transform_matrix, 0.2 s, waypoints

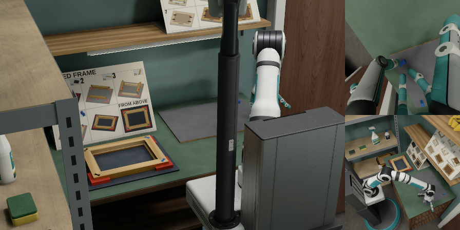R 581 -312 52, 0 0 -100, 97 24 0, 28, tips 0 -22 147, 111 -36 131, 13 18 147, -13 18 147, -112 -36 130. Base. Camera -1056 694 976, 84 -31 -44, -35 -94 -2
matrix: -0.244 0.970 -0.005 0.581 0.970 0.244 0.004 -0.312 0.005 -0.004 -1.000 0.052; gripper: 0.028; thumb: 0.000 -0.022 0.147; index: 0.111 -0.036 0.131; middle: 0.013 0.018 0.147; ring: -0.013 0.018 0.147; little: -0.112 -0.036 0.130
base: 0.000 0.000 0.000

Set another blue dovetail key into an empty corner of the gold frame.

matrix: -0.245 0.970 -0.002 0.582 0.970 0.245 0.000 -0.314 0.001 -0.002 -1.000 0.046; index: 0.113 -0.037 0.129; little: -0.113 -0.037 0.129
